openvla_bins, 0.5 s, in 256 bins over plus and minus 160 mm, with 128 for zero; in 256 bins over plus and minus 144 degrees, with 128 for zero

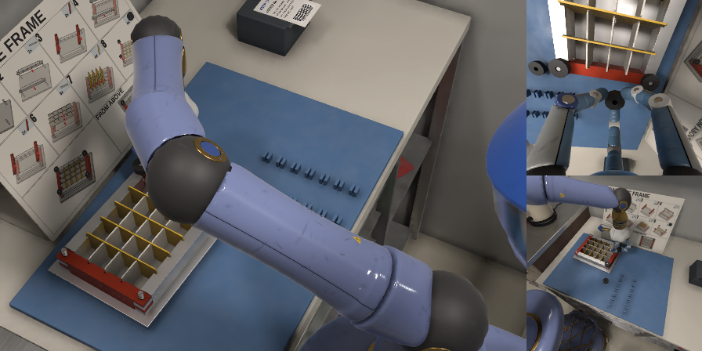R -145 -31 1331, 2 63 78, -62 -61 50, 23, tips 0 -19 146, 17 10 146, -18 11 146. Base. Camera 1912, -2 -63 -78

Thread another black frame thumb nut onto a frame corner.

98 151 110 127 102 96 15 128 128 128 128 128 128 128 128 128 128 128 128
